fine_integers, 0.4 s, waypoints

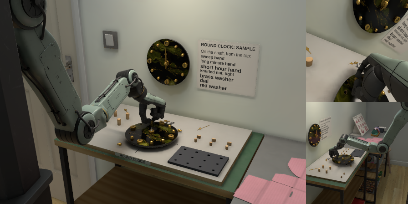R 678 -155 897, 1 -1 -100, 75 -66 1, 0, tips 21 42 128, 26 67 131, 8 54 76, -14 51 68. Base. Camera -572 -467 1517, 90 22 -38, 23 -97 -2
67780,-15539,89690,28516,12983,93,0,2085,4171,12826,2555,6721,13083,800,5368,7635,-1350,5112,6773,0,0,0

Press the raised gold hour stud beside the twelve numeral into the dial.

67720,-15640,88945,26725,16449,45,0,2305,4917,12566,2612,5976,12758,797,5370,7624,-1348,5116,6765,2,0,3
